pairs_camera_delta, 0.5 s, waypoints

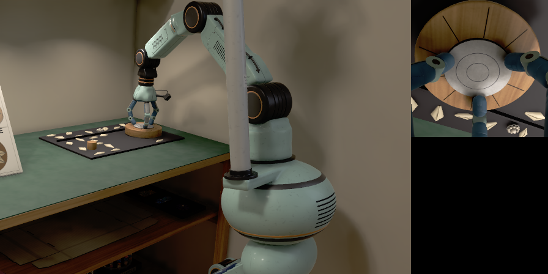R -243 -56 1956, -10 96 26, -67 13 -73, 61, tips 0 -38 146, 33 19 146, -33 19 146. Base. Camera 518, 9 -96 -25

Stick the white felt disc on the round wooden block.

position x=-1 y=+0 z=+1 rotation rx=+0.1 ry=+0.0 rz=+0.0 grip=+5 thumb thumb_x=+0 thumb_y=-3 thumb_z=+1 index index_x=+3 index_y=+2 index_z=+2 middle middle_x=-1 middle_y=+1 middle_z=+1 | base forward=+0 left=+0 turn_left=+0.0
